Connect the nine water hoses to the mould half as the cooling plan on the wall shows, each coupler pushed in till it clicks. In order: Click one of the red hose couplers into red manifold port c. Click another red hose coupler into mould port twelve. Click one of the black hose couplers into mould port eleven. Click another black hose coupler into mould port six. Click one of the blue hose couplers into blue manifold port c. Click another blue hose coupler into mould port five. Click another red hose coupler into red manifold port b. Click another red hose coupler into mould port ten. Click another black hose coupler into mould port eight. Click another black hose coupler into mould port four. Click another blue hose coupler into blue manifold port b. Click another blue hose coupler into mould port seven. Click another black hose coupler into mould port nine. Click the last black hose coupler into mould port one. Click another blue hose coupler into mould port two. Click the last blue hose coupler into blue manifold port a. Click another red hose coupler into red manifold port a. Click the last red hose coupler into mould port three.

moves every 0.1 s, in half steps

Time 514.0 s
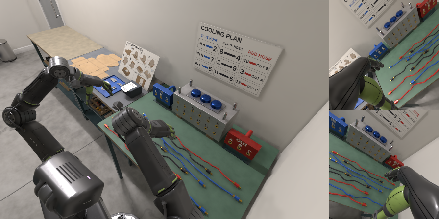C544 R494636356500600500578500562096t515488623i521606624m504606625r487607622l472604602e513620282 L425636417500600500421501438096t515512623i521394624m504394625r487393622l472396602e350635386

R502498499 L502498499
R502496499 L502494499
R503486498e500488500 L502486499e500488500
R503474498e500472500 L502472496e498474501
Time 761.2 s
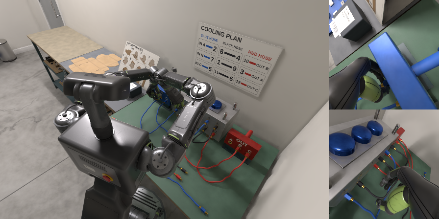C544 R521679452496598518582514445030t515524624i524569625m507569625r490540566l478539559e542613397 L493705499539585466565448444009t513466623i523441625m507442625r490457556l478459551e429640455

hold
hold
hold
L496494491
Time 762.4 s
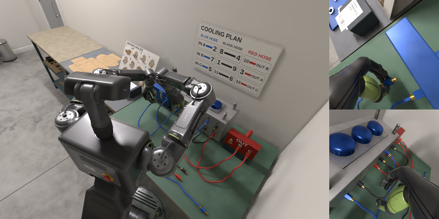C544 R521680453496598518582514445030t515524624i524569625m507569625r490540566l478539559e542613397 L486705491540585466565448444009t514466623i523441625m507442625r490457556l478459551e415637459

hold
L506498505498500501500
L512498514497498502500
L519500521497498502500
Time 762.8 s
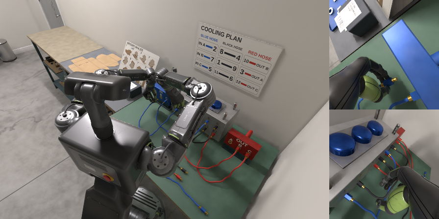C544 R521680453496598518582513445030t515524624i524569625m507569625r490540566l478539559e542613397 L488705493539585465565448445009t514466623i523441625m507442625r490457556l478459551e419638458

L523500523497498502500
L524500520497498502500
L519498516
L514498512
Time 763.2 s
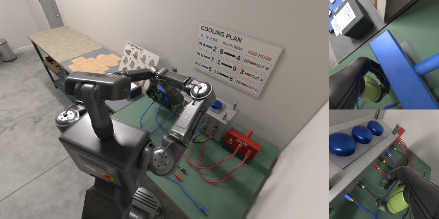C544 R521680453496598518582514445030t515524624i524569625m507569625r490540566l478539559e542613397 L492705497538585463567447447009t514466623i523441625m507442625r490457556l478459551e430641455

L509498509
hold
hold
hold
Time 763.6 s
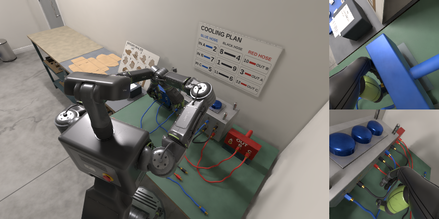C544 R521679453496598518582514445030t515524624i524569625m507569625r490540566l478539559e542613397 L493705499538585463567447447009t513466623i523441625m507442625r490457556l478459551e433642454

L507498503498496501500
L513496505497494502500
L513496505497494502500t505472488i498515494m499515493
L511496502498494501500
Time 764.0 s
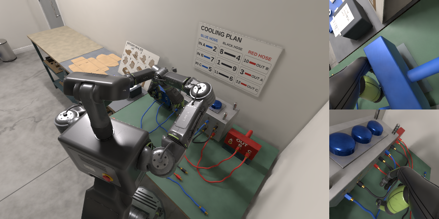C544 R521679453496598518582513445030t515524624i524569625m507569625r490540566l478539559e542613397 L494705500538585462569447451009t512466623i523441625m507441625r490457556l478459551e443645448

hold
hold
L507494495502500499500
L507494495
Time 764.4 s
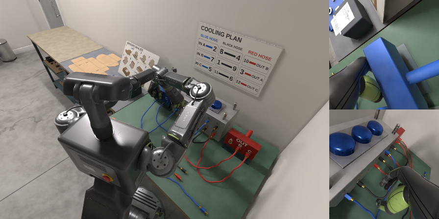C544 R521679453496598518582513445030t515524624i524569625m507569625r490540566l478539559e542613397 L495706501538585463571447453009t512465623i525442625m508441625r490457556l478459551e448646445

hold
hold
L499498496500500500500
hold
